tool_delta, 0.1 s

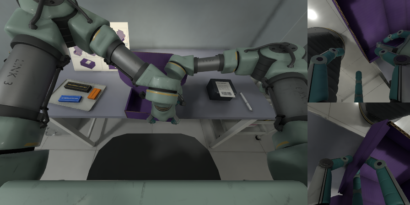R 87 505 366, 0 100 0, -99 0 11, 18, tips 0 -25 145, 12 1 147, -14 1 146. L 43 439 253, 9 97 24, 6 -25 97, 82, tips 0 52 146, 42 -24 147, -41 -23 147. Base. Head 0 53. Camera 1290, 0 80 60, 100 0 0

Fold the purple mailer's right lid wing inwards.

R501500472500500502538t500480502i522516500m479516500 L543513486507506469489t500495500i493504500m504503500 B500500500
